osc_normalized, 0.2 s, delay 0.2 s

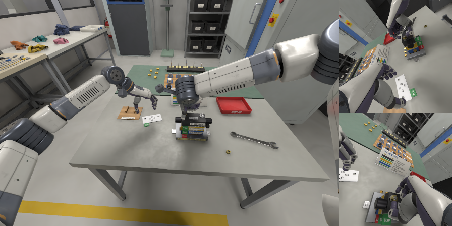R 561 -98 123, 0 1 -100, 91 -41 -1, 14, tips 17 27 106, 17 68 108, 6 43 74, -10 40 66, -21 39 59. L 622 94 110, 0 0 -100, -33 94 0, 70, tips 15 -4 125, 21 -90 126, 4 -90 125, -12 -90 122, -27 -91 109. Base. Head -2 43. Camera 133 -4 532, 73 -3 -68, -4 -100 0

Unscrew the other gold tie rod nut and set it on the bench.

[-0.005, 0.004, 0.001, -0.003, 0.001, -0.673, 0.71, 0.000, 0.000, 0.000, 0.001, -0.008, 0.003, 0.000, 0.000, 0.000, 0.000, 0.000, 0.000, 0.000, 0.000, 0.000, 0.000, 0.000, 0.000, 0.000, 0.000, 0.000, -0.47, 0.000, 0.000, 0.000, 0.000, 0.000, 0.000, 0.000, 0.000, 0.000, 0.000, 0.000, 0.000, 0.000, 0.000, 0.000, 0.000, 0.000, 0.000, 0.000, 0.000]
